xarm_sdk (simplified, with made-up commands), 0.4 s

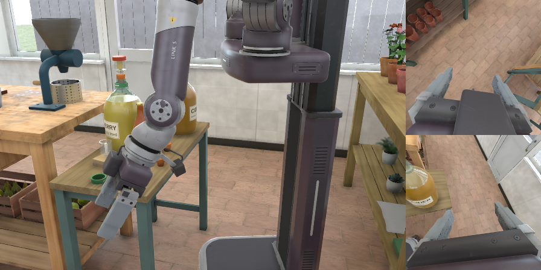R 16 -574 375, 45 -60 -66, -43 -79 43, 94. L 414 548 206, 51 13 -85, 27 -96 1, 94. Base. Camera 259 1108 563, -4 -94 -34, -100 4 0
right.set_servo_cartesian([16.1, -573.6, 374.8, 147.2, -38.2, -6.9])
right.set_gripper_position(850)
left.set_servo_cartesian([413.5, 548.1, 205.9, 179.4, -31.8, 15.9])
left.set_gripper_position(850)
base.move(0.0, 0.0, 0.0)

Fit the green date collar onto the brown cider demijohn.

right.set_servo_cartesian([15.9, -576.1, 373.3, 147.4, -38.2, -7.0])
left.set_servo_cartesian([413.5, 546.1, 207.5, 179.5, -31.9, 15.8])
base.move(-8.5, -115.4, -5.2)
